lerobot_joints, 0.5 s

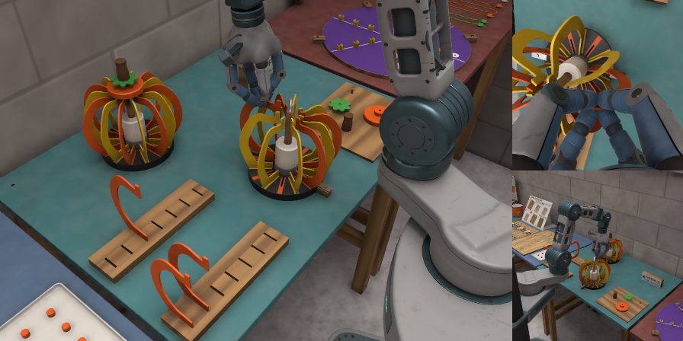R joints 44 -25 13 103 5 71 29, 487 -238 184, -14 2 -99, 60 -80 -10, 4, tips 0 -12 157, 12 0 156, 0 12 157, -12 0 157. Torso joints 579. Base. Camera 249 542 748, 22 -70 -69, -95 -30 1
{"j1.pos": 44.4, "j2.pos": -25.2, "j3.pos": 13.1, "j4.pos": 103.4, "j5.pos": 4.9, "j6.pos": 71.2, "j7.pos": 29.1, "grip.pos": 3, "thumb_x.pos": 0.0, "thumb_y.pos": -11.8, "thumb_z.pos": 156.6, "index_x.pos": 11.9, "index_y.pos": 0.0, "index_z.pos": 156.4, "middle_x.pos": 0.0, "middle_y.pos": 11.6, "middle_z.pos": 156.8, "ring_x.pos": -11.5, "ring_y.pos": 0.0, "ring_z.pos": 156.7, "t1.pos": 579.2, "forward.pos": 0.0, "left.pos": 0.0, "turn_left.pos": 0.0}

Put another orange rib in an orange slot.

{"j1.pos": 44.5, "j2.pos": -25.1, "j3.pos": 14.0, "j4.pos": 104.5, "j5.pos": 4.5, "j6.pos": 69.2, "j7.pos": 29.4, "grip.pos": 0, "thumb_x.pos": 0.0, "thumb_y.pos": -1.6, "thumb_z.pos": 151.2, "index_x.pos": -4.1, "index_y.pos": -1.0, "index_z.pos": 146.6, "middle_x.pos": 0.0, "middle_y.pos": -4.7, "middle_z.pos": 147.1, "ring_x.pos": 4.5, "ring_y.pos": -1.0, "ring_z.pos": 146.9, "t1.pos": 579.2, "forward.pos": 0.1, "left.pos": 0.0, "turn_left.pos": 0.0}
